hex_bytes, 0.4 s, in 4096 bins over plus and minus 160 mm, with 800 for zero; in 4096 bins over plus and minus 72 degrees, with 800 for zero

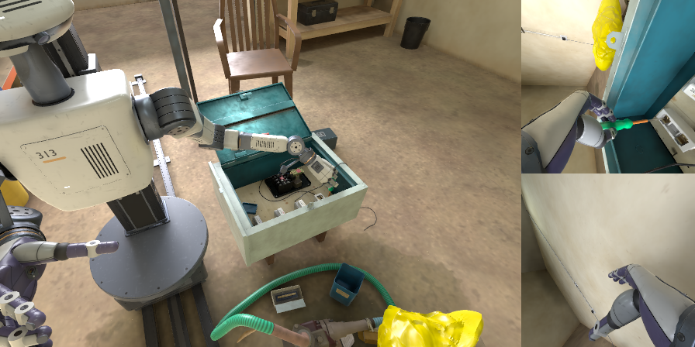R -217 297 127, 100 -1 -6, -6 -41 -91, 96, tips 15 -12 123, 21 106 124, 4 106 125, -13 107 122, -28 104 102. L 268 814 742, 60 76 24, -41 4 91, 9, tips 15 -34 124, 24 -55 124, 6 -60 126, -10 -43 56, -22 -42 51. Base. Camera 1200, -2 71 70, 100 2 0

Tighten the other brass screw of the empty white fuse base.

8008008008008008000008008008008008008008008008008008008008008008007F882880393680D974FFF800800800800800800800800800800800800800800800800800800
